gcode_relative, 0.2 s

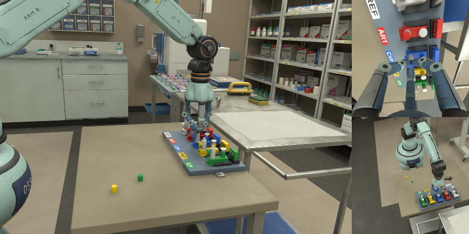R 574 82 82, 0 0 -100, 79 -62 0, 8, tips 0 -10 146, 11 7 146, -11 7 146. Base. Camera 262 -757 374, 26 92 -28, 96 -26 4

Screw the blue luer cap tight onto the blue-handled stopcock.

G91 G1 X1.0 Y0.5 Z-0.1 A0.0 B0.0 C-25.3 S0.0
